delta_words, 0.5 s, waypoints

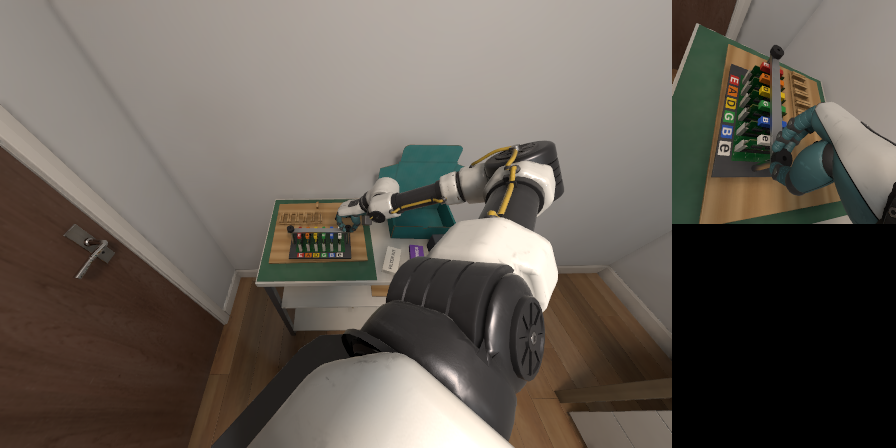R 40 631 519, 0 100 0, -91 0 41, 14, tips 15 31 124, 24 56 124, 6 64 126, -10 42 57, -22 41 51. Base. Head -47 49. Camera 754, 0 76 65, 100 0 0

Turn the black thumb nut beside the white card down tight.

R right 2 down 1 away 2 ccw 4 close 13t500508498i500497499m500494498r500501499l500500500 B500500500
